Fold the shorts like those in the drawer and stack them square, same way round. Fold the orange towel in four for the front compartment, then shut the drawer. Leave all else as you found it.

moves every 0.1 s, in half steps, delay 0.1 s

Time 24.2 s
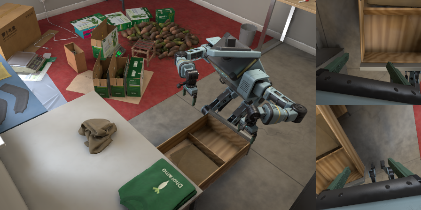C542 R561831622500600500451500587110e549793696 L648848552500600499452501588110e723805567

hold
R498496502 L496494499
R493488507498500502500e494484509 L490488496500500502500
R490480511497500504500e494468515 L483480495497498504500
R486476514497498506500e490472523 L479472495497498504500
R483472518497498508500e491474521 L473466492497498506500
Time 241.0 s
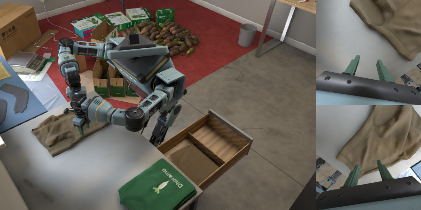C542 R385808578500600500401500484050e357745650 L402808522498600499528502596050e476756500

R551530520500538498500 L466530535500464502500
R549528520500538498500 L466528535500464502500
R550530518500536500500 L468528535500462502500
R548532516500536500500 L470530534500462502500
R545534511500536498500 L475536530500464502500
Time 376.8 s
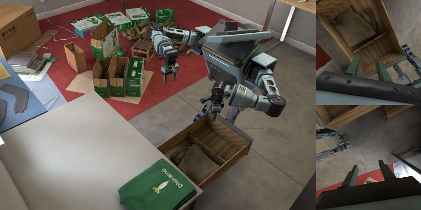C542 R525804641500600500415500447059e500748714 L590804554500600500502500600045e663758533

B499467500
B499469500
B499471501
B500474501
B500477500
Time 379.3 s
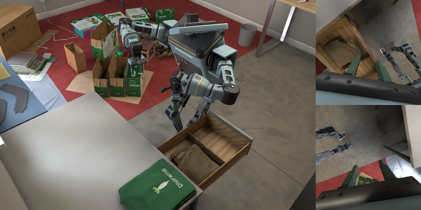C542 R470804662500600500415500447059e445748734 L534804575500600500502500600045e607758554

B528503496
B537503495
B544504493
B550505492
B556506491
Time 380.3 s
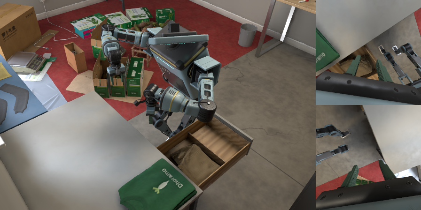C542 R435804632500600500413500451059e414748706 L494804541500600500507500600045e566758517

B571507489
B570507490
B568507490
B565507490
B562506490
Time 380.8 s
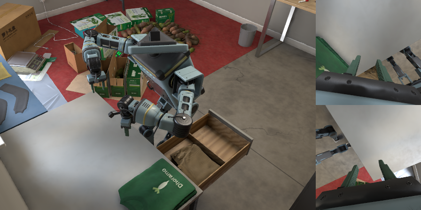C542 R406805610500600500411500455059e388748685 L462805517500600500511500599045e533758490

B557506491
B552506492
B545505493
B538504495
B531503496
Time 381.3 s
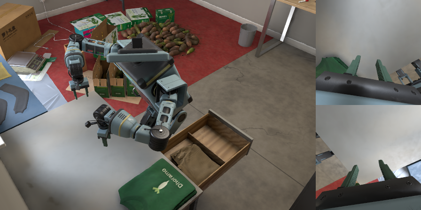C542 R383805593500600500409500458059e368748669 L436805499500600500514500599045e506758470

B523502496
B514501497
B506501499
hold
hold
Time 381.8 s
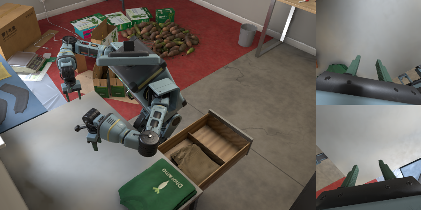C542 R374805588500600500409500459059e360748663 L426805493500600500515500599045e496758463

hold
hold
L504502488
L509504479
L513504468498500500500
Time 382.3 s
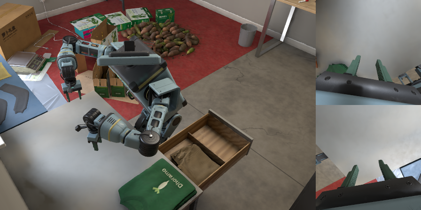C542 R375805588500600500409500459059e360748664 L427805492500600500515500599045e497758463

L516506462
L519508454498500502500
L522510449498500502500
L526510439
L529510432496500499500
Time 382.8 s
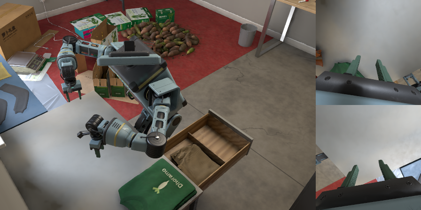C542 R375804588500600500409500459059e360748664 L432806481499600498515502599045e505760462

L530512424
L533514418496500501500e546500501
L536514415496500501500e544498503
L536512415496502501500e544500503
L536514415496502501500
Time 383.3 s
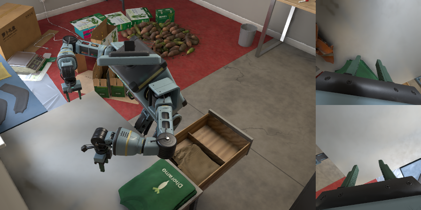C542 R375804588500600500409500459059e360748664 L441810461499600495516505599045e517760462

L536516415496500501500
L534512414496500501500
L534516416496500501500
L533514418496500501500
L533516420
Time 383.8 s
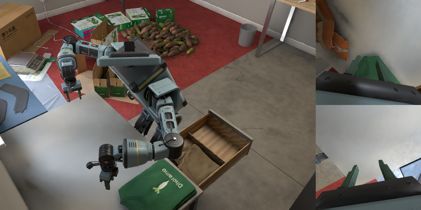C542 R375804588500600500409500459059e360749663 L451814438498600492517509598045e525762462

L530522428
L526530437498500502500e502500500
L523536447
L519538454500500500500
L518540460
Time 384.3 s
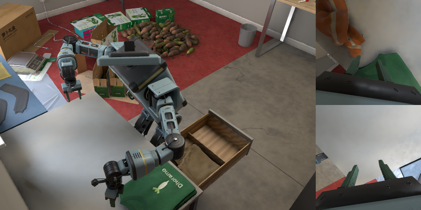C542 R375804588500600500409500459059e360748664 L459820419498599490517510598045e527763463

L516534462
L516530466500500500500
L515528470
L512524474502500500500
L509520479
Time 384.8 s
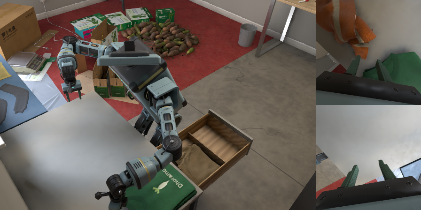C542 R375804588500600500409500459059e360748663 L464829410499600491517509598045e524766462

L507516483
L506512487
L503506492
hold
hold
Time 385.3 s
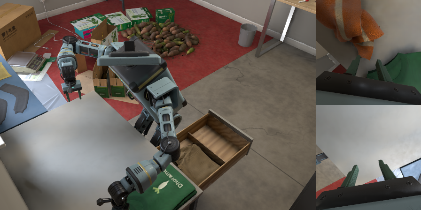C542 R375804588500600500409500459059e360748663 L466833405499600492517509598045e522767462

L500506500500500500490
L504514499500502500500
L506522499502504500500
L508528499502506500500
L508532499502508500500
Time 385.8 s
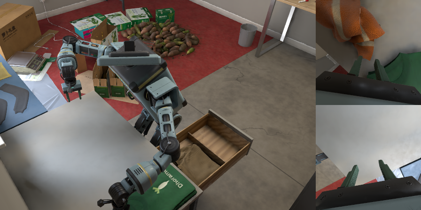C542 R375804588500600500409500459059e360748663 L467836405499600492518508598035e522768462

L510534500502506500500
L509534497502506500500
L509532497500506498500
L504528499500504498500
L502524500
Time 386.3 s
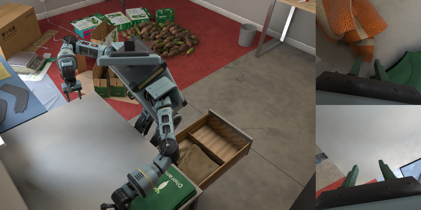C542 R375804588500600500409500459059e360748663 L469845405499600494525506597035e521771462

L500516500
L500510500
hold
L500506500
hold
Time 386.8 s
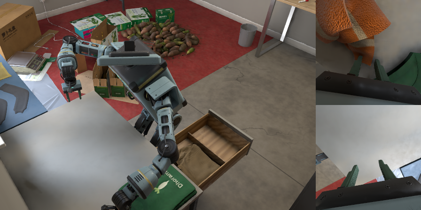C542 R375804588500600500409500459059e360748663 L469848405499600493525507597035e520773463

hold
L502504502502500500497
hold
L500506500500500500497
hold
L500504502502500498497
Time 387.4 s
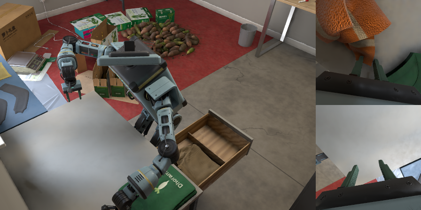C542 R375805588500600500409500459059e360749663 L469848405498600493525507597029e520773463

hold
L500506500502500500497
L502506502500500500500
L502504502500500498497
hold
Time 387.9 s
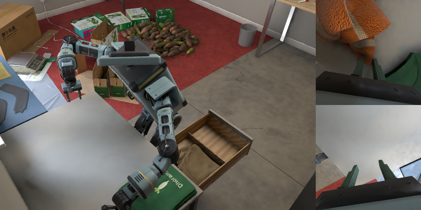C542 R375804588500600500409500459059e360748663 L469848405498600493525507597021e520773463

L500506500502500500497
hold
L502506502500502498497
hold
L502504500502500498497
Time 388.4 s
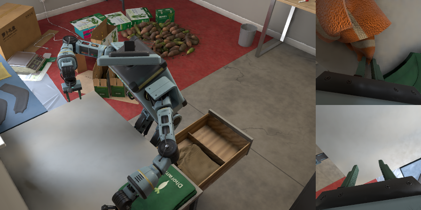C542 R375804588500600500409500459059e360748663 L469848405498600493526507596016e520773463

hold
L500506500502500500497
L500506502500500500500
L502506502500500500497
hold
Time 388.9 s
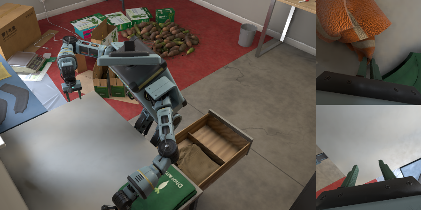C542 R375804588500600500409500459059e360748663 L469848405498600493525507596006e520773463

L502506500502500498497
hold
hold
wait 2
L502506502500500498508
hold
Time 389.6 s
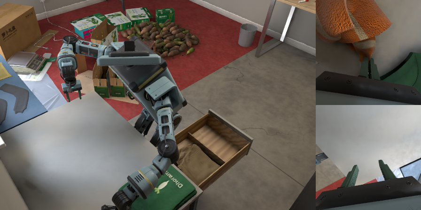C542 R375804588500600500409500459059e360748663 L469848405498600494525507597004e520773463

hold
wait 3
L502506500502500500490
hold
hold
L502506500500500498500
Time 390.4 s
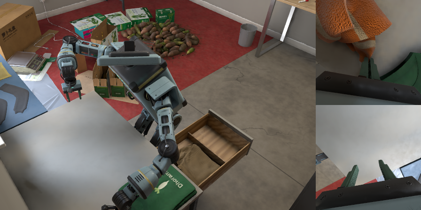C542 R375804588500600500409500459059e360748663 L469848405498600494525507597003e520773463

hold
hold
L500500500
L500496502e498490500
L500492502502502500500
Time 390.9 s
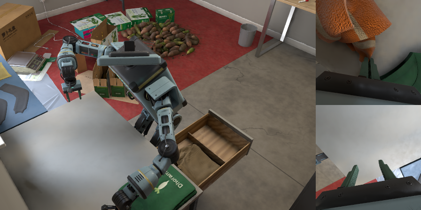C542 R375804588500600500409500459059e360748663 L469848405498600493525507597003e520773463

L498488500502502502500
L498484500
L498480500500500502500
L498480502500502502500
L498480502500502502500
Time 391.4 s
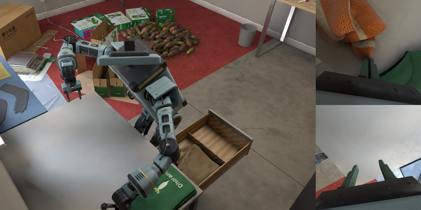C542 R375804588500600500409500459059e360748663 L469844405497600494526507596003e521771462

L495476503500502502500
L493472503499502504500
L491470505499504504500
L491470507497504504500
L489466508497504504500
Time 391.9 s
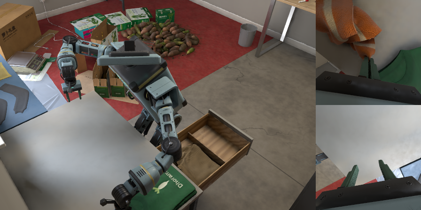C542 R375804588500600500409500459059e360748663 L467837406494600493529508595003e524769463

L488464510497506504500
L484460512495506505500
L482458513493506505500
R498500500 L479454517493506507500
L476452521493508507500
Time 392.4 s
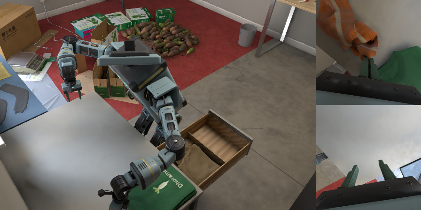C542 R375804588500600500409500459059e360748663 L462826409489599489532514593003e527766463

L474448522491508507500
L470444522491510509500
L470442522491510509500
R500500498498500500500 L470442524489510508500
R502500498496500497500 L469440527489508508500
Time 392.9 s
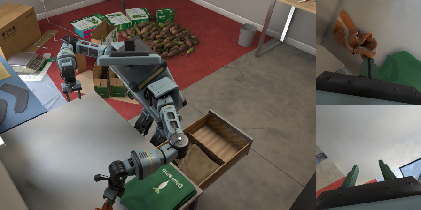C542 R375804588500600500409500459059e360748663 L455812415480596482538525589003e531763464

R505500497494498497500 L469440529489508508500
R507500495491498494500 L467438531488510510500e506482501
R507500493489498492500 L466438535488512510500
R507498493485496492500 L465434539488510510500
R509498491482496489500 L462432545487510508500
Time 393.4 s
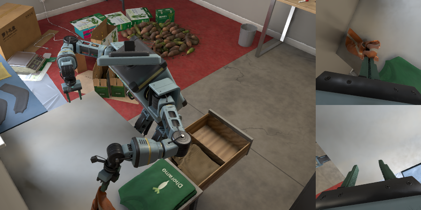C542 R376804586505600493410501457059e360750666 L446795423470592474543537582003e532759464

R512498490480496489500 L460432548487512508500
R514498490480496489500 L460432550486512510500
R514500488478496486500 L462432551486510510500
R514500488478496486500 L461432553484512510500
R512498490478496486500 L459430552484512510500
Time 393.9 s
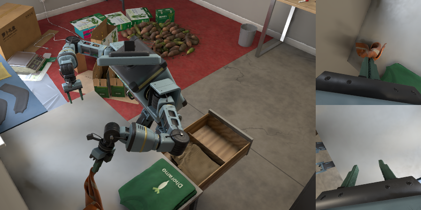C542 R379804584516595474411503454059e362754674 L435777436460585466547551572003e529756463

R512498490478496486500 L460430550486512510500e472478496
R512498488478496488500 L459430552486510510500e470472499
R514500488480496489500 L461432553486510510500
R514500490480496487500 L468434550486510510500
R512496490478496486500 L474432547486510510500
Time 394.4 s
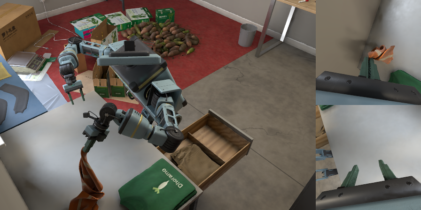C542 R383804581528586457414503450059e364760680 L424758450449576460548564560003e521750463

R514498488478496486500 L483434544486508510500
R514500488478496488500 L491434541486506510500
R512500488480496489500 L500436536486506510500
R512498490480496489500e508512515 L507438533486504510500
R514498490482496489500e506510513 L515440533486502510500
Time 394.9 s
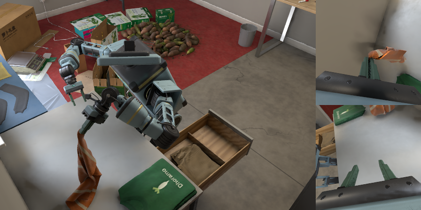C542 R386803577539572443416503446059e366765686 L421740461440566455546575549003e516744463

R514500490482498489500e506512511 L519438531486502510500e505474507
R514500490482498489500 L522440530489502508500e509472508
R512498490483500489500 L522440530489502508500
R514498490485500490500 L522442530488502510500
R514498490485500490500 L522440530486502510500
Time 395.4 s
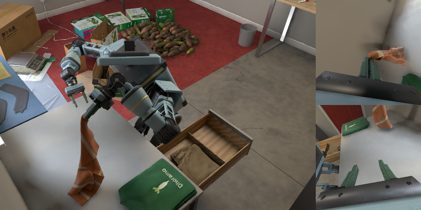C542 R390803575547557433417502444059e368768688 L426724470434555449540583539003e517738465

R514498490485500490500 L522438530486500510500
R513500492485500492500 L522440530488500510500
R513500492485500492500 L522446530490502511500
R512498490485500492500 L522452528491502509500
R512498490485500492500 L523456524491500507500
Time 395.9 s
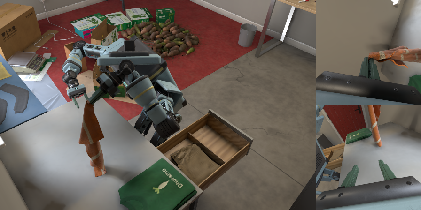C542 R394803572551543426417501444059e369773690 L432709478429544445532590530003e516732467

R511500492487500492500 L523460524491500507500
R511500494489500492500 L523462524493500507500
R511498494489500492500 L523466522493500507500
R509498493489500492500 L521472520493500507500e511484510
R509500493489500494500 L521476518495500505500
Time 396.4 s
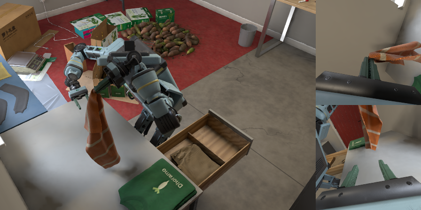C542 R397802570554531422417501444059e370778690 L438698484426536442527593523003e516727469

R509500493489500494500 L521476518495500505500
R507500493491500494500 L520476517495500505500
R507500493491500494500 L518478517495498505500
R507500495493500495500 L516480515495498505500
R507500495493500495500 L514480514
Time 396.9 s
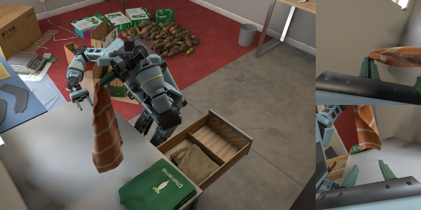C542 R399802568556520419418500443059e371783689 L444692489425530440522595520003e518723471

R507500495493500495500 L514482512497500504500
R507500497493500495500 L515484510497500504500
R505498497494500497500 L513486510495500503500
R505500497494500497500e508520499 L511486510
R505500497494500497500e510524500 L511488510497500504500
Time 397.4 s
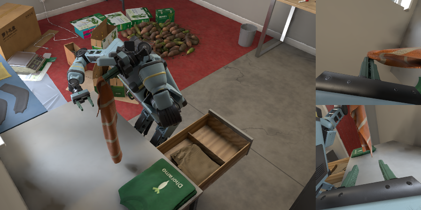C542 R401802567556514418418500443059e372787689 L447688492425526440520597517003e518721472

R505500497496500497500e508520499 L509490508
R504500499496500497500e506516499 L507492505498500502500
Re504510501
L502498502
hold
